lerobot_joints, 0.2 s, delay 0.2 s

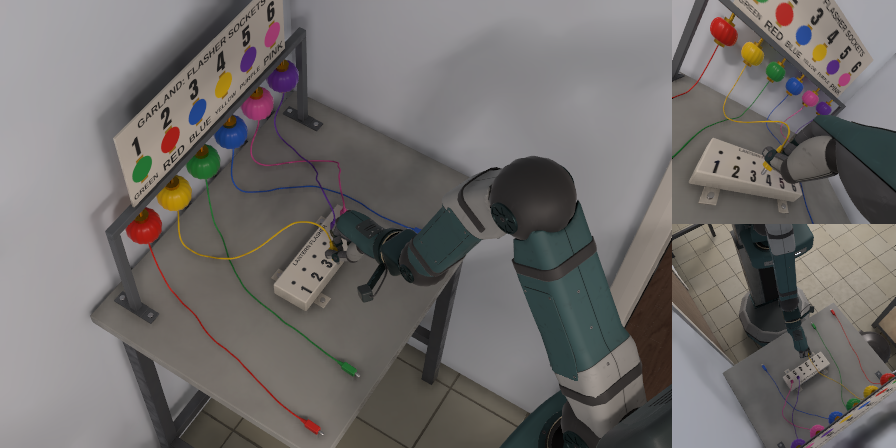R joints 8 30 131 -36 7, 583 -57 106, 31 3 -95, 93 -23 30, 0, tips 41 52 116, 19 49 120, 6 34 76. Torso joints 635. Camera -24 614 1501, 39 -42 -82, -72 -69 1
{"j1.pos": 8.3, "j2.pos": 30.5, "j3.pos": 130.7, "j4.pos": -35.7, "j5.pos": 6.7, "grip.pos": 0, "thumb_x.pos": 40.7, "thumb_y.pos": 51.7, "thumb_z.pos": 116.4, "index_x.pos": 19.3, "index_y.pos": 49.2, "index_z.pos": 120.5, "middle_x.pos": 5.7, "middle_y.pos": 34.5, "middle_z.pos": 76.1, "t1.pos": 635.4}

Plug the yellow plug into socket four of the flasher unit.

{"j1.pos": 11.3, "j2.pos": 48.8, "j3.pos": 126.2, "j4.pos": -74.6, "j5.pos": 6.6, "grip.pos": 0, "thumb_x.pos": 25.2, "thumb_y.pos": 62.5, "thumb_z.pos": 112.4, "index_x.pos": 20.1, "index_y.pos": 42.2, "index_z.pos": 116.7, "middle_x.pos": 5.7, "middle_y.pos": 34.1, "middle_z.pos": 76.6, "t1.pos": 635.4}
